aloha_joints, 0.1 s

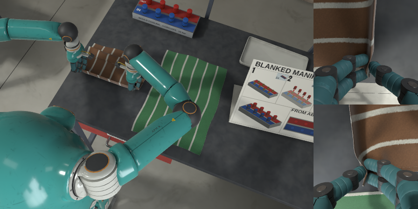R joints 78 49 -67 98 81 -88 64, 466 -136 39, 0 1 -100, 100 0 0, 0, tips 0 -7 146, 12 6 147, -12 6 146. L joints 80 48 -70 99 -97 86 -113, 458 121 38, -1 -1 -100, -100 0 1, 0, tips 0 12 146, 12 -4 147, -12 -3 146. Torso joints 479. Base. Camera -73 -405 1119, 41 12 -90, 37 -93 4
[1.397, 0.834, -1.225, 1.721, -1.693, 1.505, -1.974, 0.00, 0.000, 0.012, 0.146, 0.012, -0.004, 0.147, -0.012, -0.003, 0.146, 1.355, 0.853, -1.170, 1.710, 1.421, -1.533, 1.123, 0.00, 0.000, -0.007, 0.146, 0.012, 0.006, 0.147, -0.012, 0.006, 0.146, 0.479, 0.000, 0.000, 0.000]

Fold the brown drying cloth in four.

[1.424, 0.845, -1.208, 1.722, -1.661, 1.534, -1.978, 0.00, 0.000, -0.020, 0.128, 0.012, 0.020, 0.133, -0.012, 0.019, 0.134, 1.384, 0.858, -1.155, 1.717, 1.447, -1.570, 1.131, 0.00, 0.000, 0.021, 0.127, 0.012, -0.017, 0.134, -0.012, -0.015, 0.134, 0.480, 0.000, 0.000, 0.000]
